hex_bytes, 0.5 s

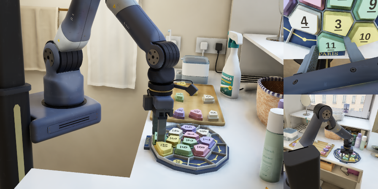R 61 381 868, 0 100 0, 17 0 -99, 55. Base. Camera 414, 1 29 96, 100 -4 0

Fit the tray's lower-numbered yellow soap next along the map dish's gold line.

86375669B8037FC773A86800800800
